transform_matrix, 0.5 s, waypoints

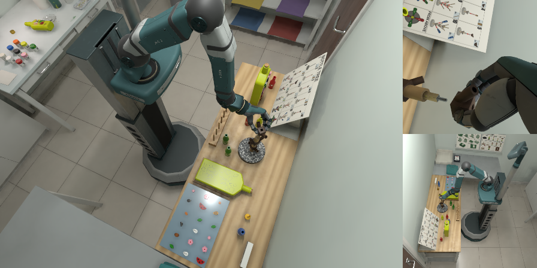R 581 34 285, 53 -46 -71, 66 75 0, 25, tips 14 26 124, 21 66 126, 4 66 125. Base. Camera 550 -421 1163, -21 35 -91, 91 41 -6
matrix: -0.535 0.658 0.530 0.581 0.471 0.753 -0.460 0.034 -0.702 0.003 -0.712 0.285; gripper: 0.025; thumb: 0.014 0.026 0.124; index: 0.021 0.066 0.126; middle: 0.004 0.066 0.125
base: 0.000 0.000 0.000

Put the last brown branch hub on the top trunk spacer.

matrix: -0.514 0.636 0.576 0.579 0.433 0.772 -0.465 0.036 -0.741 0.011 -0.672 0.266; gripper: 0.010; thumb: 0.017 0.046 0.119; index: 0.020 0.053 0.122; middle: 0.004 0.061 0.123
